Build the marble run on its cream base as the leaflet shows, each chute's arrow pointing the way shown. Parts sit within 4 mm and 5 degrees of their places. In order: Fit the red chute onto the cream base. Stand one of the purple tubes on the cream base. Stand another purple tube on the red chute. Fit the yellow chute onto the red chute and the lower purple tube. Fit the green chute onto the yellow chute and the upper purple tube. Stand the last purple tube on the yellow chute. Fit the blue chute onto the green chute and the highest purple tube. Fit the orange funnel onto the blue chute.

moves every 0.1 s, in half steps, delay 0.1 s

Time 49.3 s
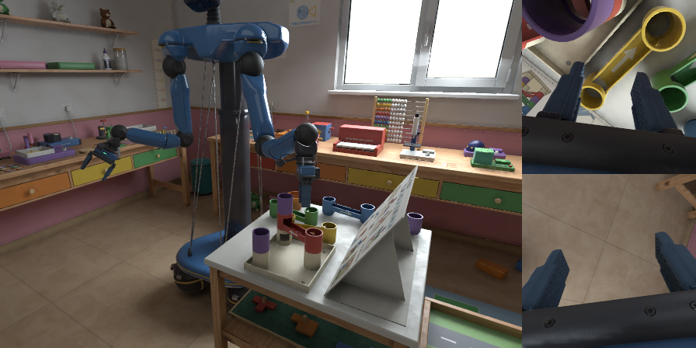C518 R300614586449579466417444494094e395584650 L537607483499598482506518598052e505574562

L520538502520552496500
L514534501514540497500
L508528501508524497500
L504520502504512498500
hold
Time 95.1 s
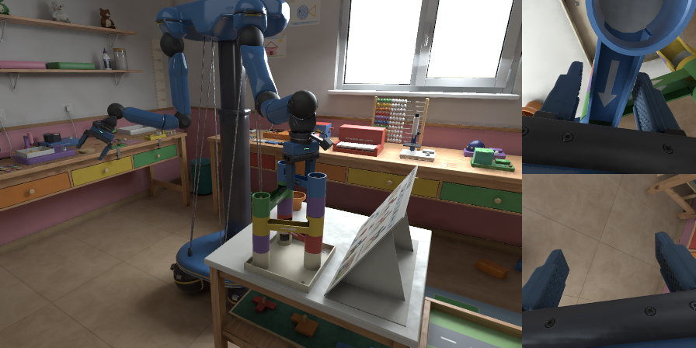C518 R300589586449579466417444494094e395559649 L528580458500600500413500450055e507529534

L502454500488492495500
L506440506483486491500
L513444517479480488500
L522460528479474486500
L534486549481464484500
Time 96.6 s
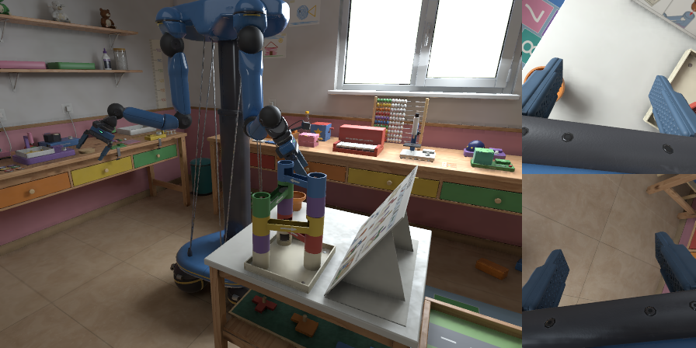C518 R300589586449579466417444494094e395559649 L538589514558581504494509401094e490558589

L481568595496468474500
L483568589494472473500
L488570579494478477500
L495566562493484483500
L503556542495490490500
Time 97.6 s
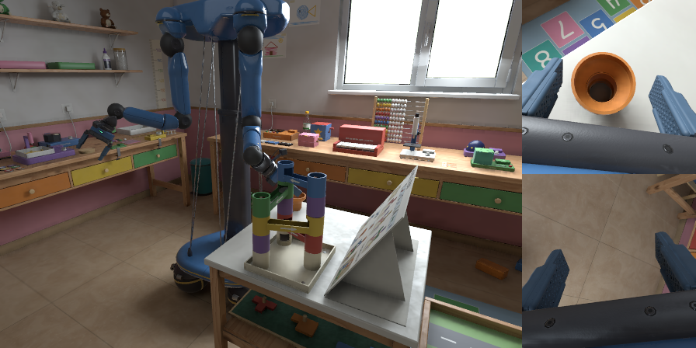C518 R300589586449579466417444494094e395559649 L535615541574566516522500402094e488559609

hold
L496494496504498498500
L494488494508498497500
L496490496508498497500
L500500500506498498500
L510520505498500502500
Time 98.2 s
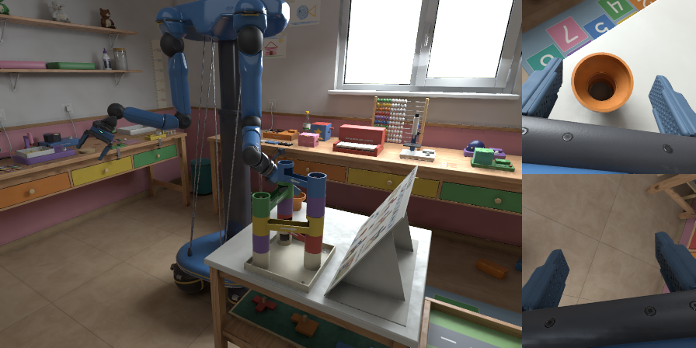C518 R300589586449579466417444494094e395559650 L534613540575563521523505403094e488559605

L517536511490502503500
L517544511490504501500
L515542507494502502460
L510532505498500502460
L506520500500500500460
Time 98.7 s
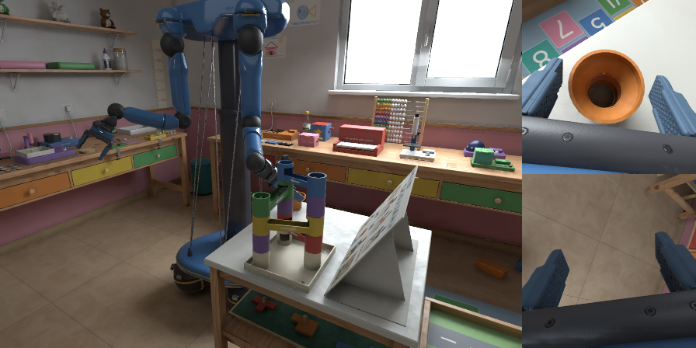C518 R300589586449579466417444494094e395559650 L538623542574566516522500402094e487559607

hold
L500502500500500500460
L500500502500502500460
L500500502500502500490
L500500500500500500490
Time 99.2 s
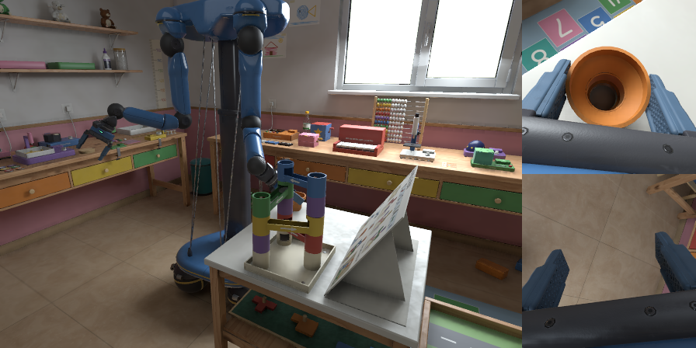C518 R300589586449579466417444494094e395559649 L539625542574565516521500402079e487559607

L500500500500500500490
hold
hold
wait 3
L500488498
L500474494
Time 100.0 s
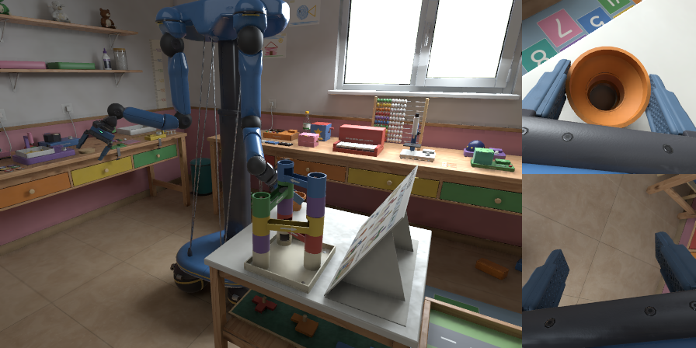C518 R300589586449579466417444494094e395559650 L539624542574565516521500402079e487559608

L501452482502500500500
L503434466504504498500
L506418444506510498500
L508410426504516498500
L509406416502522500500
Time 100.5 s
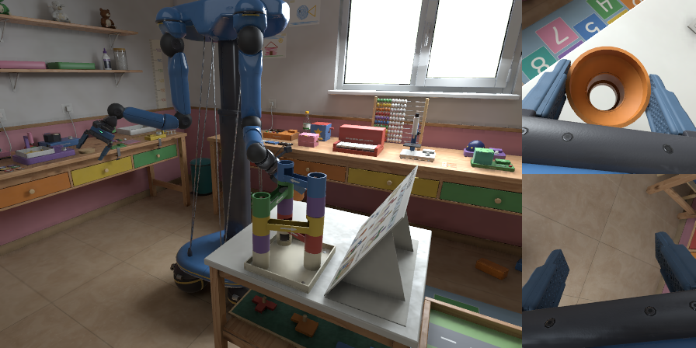C518 R300589586449579466417444494094e395559650 L540605530575565512514503401079e488559602

L511406415498530500500
L511406415496534502500
L509406414496536502500
L507410410496536502500
L507414406496536502500
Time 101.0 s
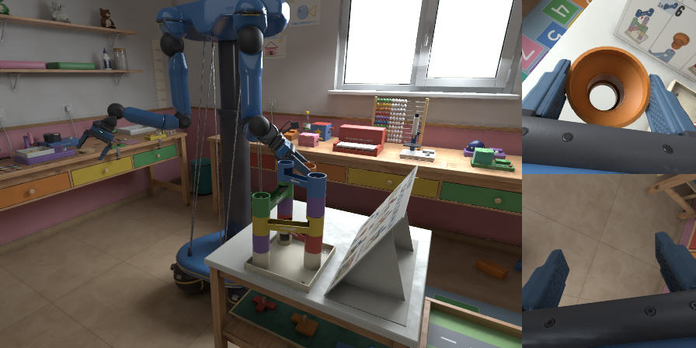C518 R300589586449579466417444494094e395559650 L542579505574566487482500402079e489559590

L504418402498536502500
L502422398498536500500
L498426396498536500500
L494432393500536500500
L493436389500534500500
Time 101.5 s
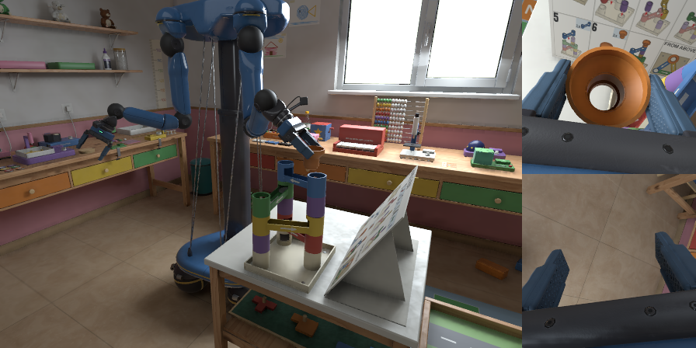C518 R300589586449579466417444494094e395559650 L543558476564566462449499414079e493554570

L491442389498534500500
L489450387498534498500
L488460391500532498500
L491474405500526500500
L492490425498522500500
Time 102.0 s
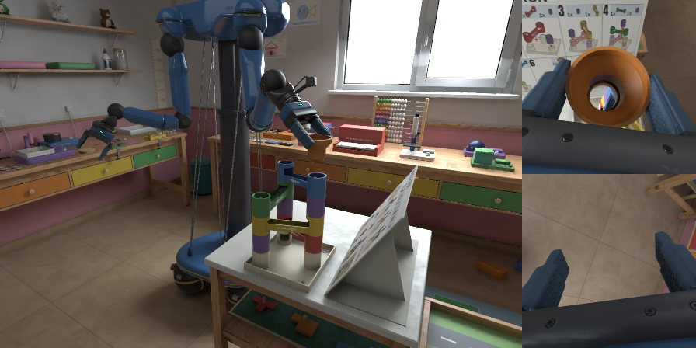C518 R300589586449579466417444494094e395559650 L540545446551566445426500432079e497543549

L494504453498514500500
L496512478500506500500
L499510492
hold
hold
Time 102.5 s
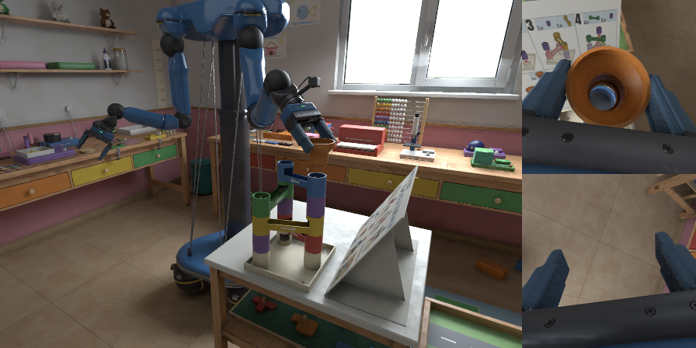C518 R300589586449579466417444494094e395559650 L539546439547565441422500438079e498541546

L500502502
hold
hold
L500502502
hold
hold
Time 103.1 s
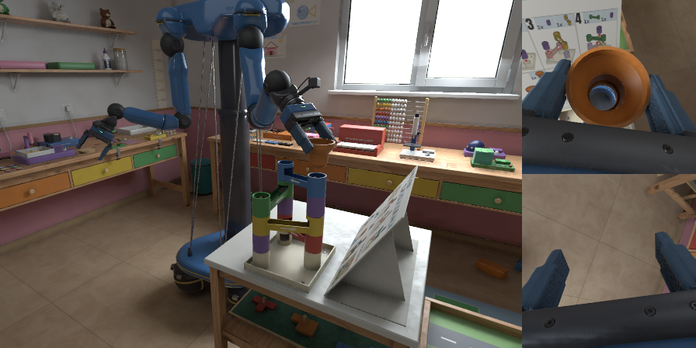C518 R300589586449579466417444494094e395559650 L539547439547566441422500437079e498541546

hold
L500506500
L500514500
L500524500498502500500
L500528500
L500524500
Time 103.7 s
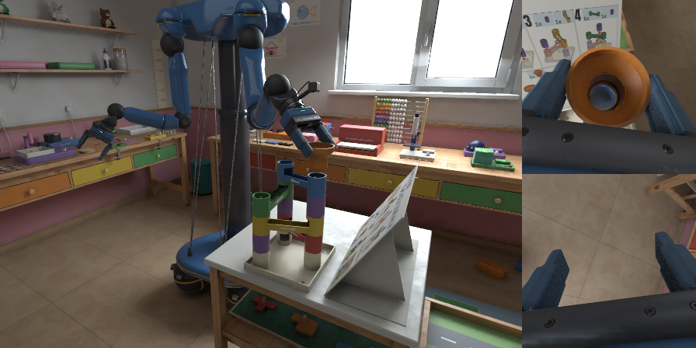C518 R300589586449579466417444494094e395559649 L539551439547565440422500438079e498542548

L500516500
L500512500
L500512500
L500512500
L500512500
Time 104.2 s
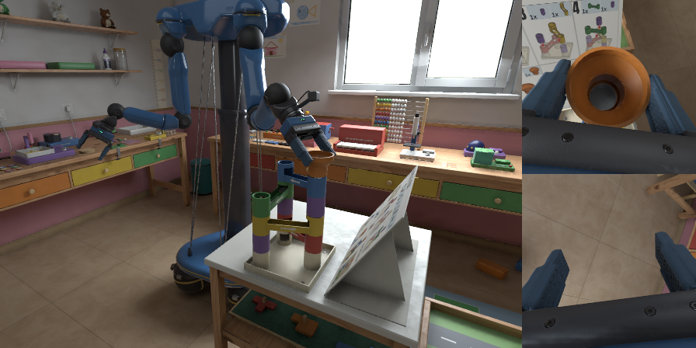C518 R300589586449579466417444494094e395559649 L539556439547565440421500438079e498543549

L500516500
L502522498
hold
L500522500
hold
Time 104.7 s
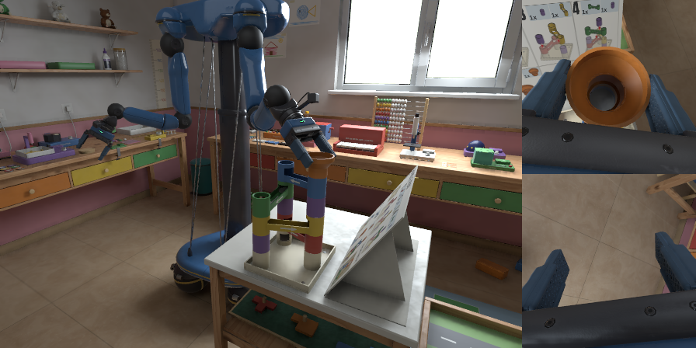C518 R300589586449579466417444494094e395559650 L540556439547564439421500438079e498543549

hold
L500512502
L500508500504500502515
L500506500
hold
hold
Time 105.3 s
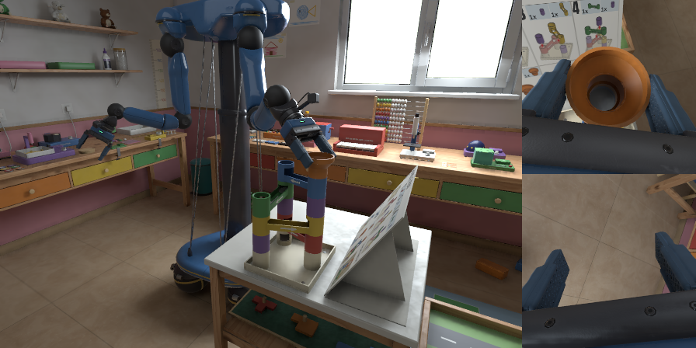C518 R300589586449579466417444494094e395559650 L540556439547564440421500438079e498543549

hold
hold
hold
hold
hold
hold
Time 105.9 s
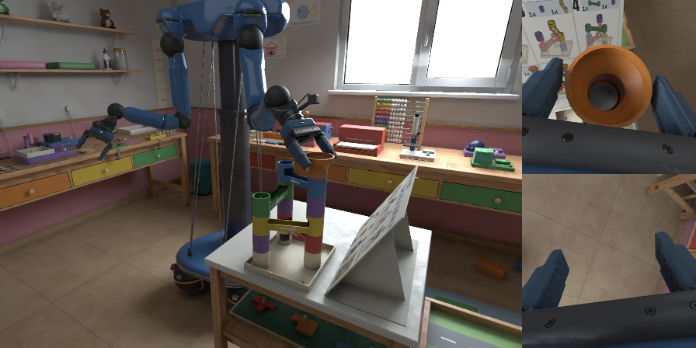C518 R300589586449579466417444494094e395559650 L540557439547565440421500438094e498543549

L500498498
hold
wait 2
L498488504
L496474506
L493454510
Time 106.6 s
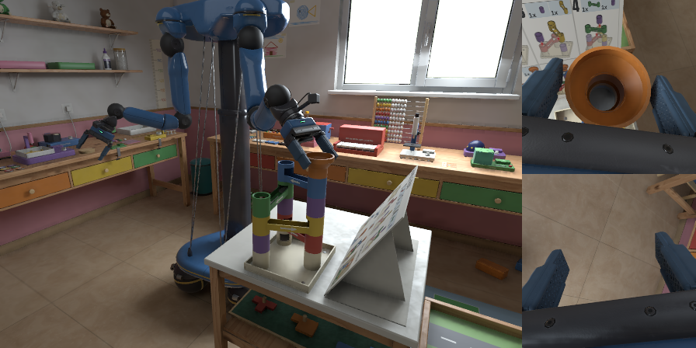C518 R300589586449579466417444494094e395559649 L539556439547565440421500438094e498543549

L491436513
L490420521502500502500
L492414527504500504500
L494422528506500506500
L498438528508500505500
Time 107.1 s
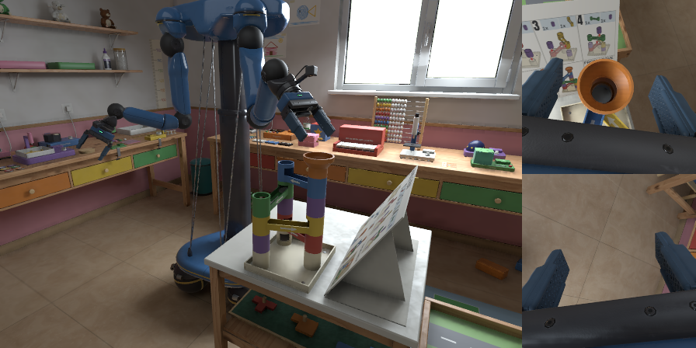C518 R300589586449579466417444494094e395559650 L537535445545567441421499438094e498539544

L500458520508500503500
L499476512
L500488506502498502500
hold
L500500500500500500500
